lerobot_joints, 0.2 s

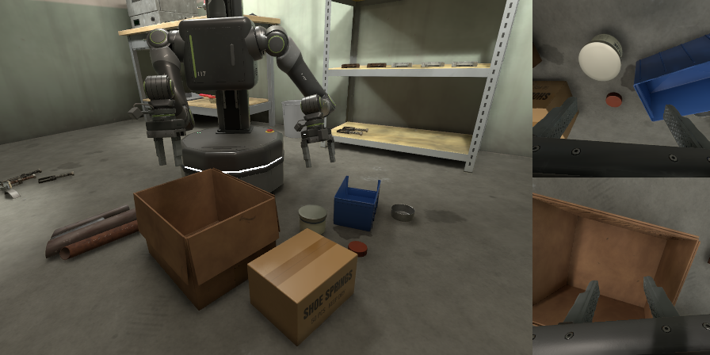R joints 37 -15 87 -11 -112 36, 578 -62 341, 17 4 -98, -40 -91 -10, 56. L joints -16 37 125 22 -88 -126, 349 403 251, 31 16 -94, -62 79 -7, 110. Torso joints 170. Camera 1341 294 616, -91 -9 -39, -8 100 -4
{"right_j1.pos": 37.3, "right_j2.pos": -14.8, "right_j3.pos": 86.5, "right_j4.pos": -10.6, "right_j5.pos": -112.3, "right_j6.pos": 35.6, "right_grip.pos": 51, "left_j1.pos": -15.9, "left_j2.pos": 36.5, "left_j3.pos": 125.4, "left_j4.pos": 22.5, "left_j5.pos": -88.2, "left_j6.pos": -125.6, "left_grip.pos": 100, "t1.pos": 170.4}

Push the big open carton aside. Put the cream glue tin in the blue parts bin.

{"right_j1.pos": 31.2, "right_j2.pos": -13.2, "right_j3.pos": 92.8, "right_j4.pos": -13.4, "right_j5.pos": -112.4, "right_j6.pos": 38.7, "right_grip.pos": 51, "left_j1.pos": -13.8, "left_j2.pos": 26.0, "left_j3.pos": 118.2, "left_j4.pos": 14.9, "left_j5.pos": -85.3, "left_j6.pos": -138.8, "left_grip.pos": 100, "t1.pos": 170.5}
